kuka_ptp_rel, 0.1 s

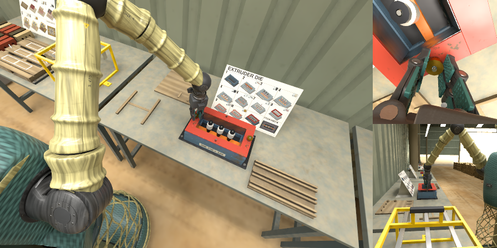R joints 136 -9 -38 116 50 -42 84, 610 -468 128, 0 0 -100, -49 87 0, 26. Torso joints 649. Base. Camera 28 -498 863, 57 8 -82, 21 -98 5

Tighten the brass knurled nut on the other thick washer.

PTP_REL {A1 -0.84, A2 -0.87, A3 -1.24, A4 -0.06, A5 1.72, A6 -1.61, A7 6.99}
GRIP(0.4)
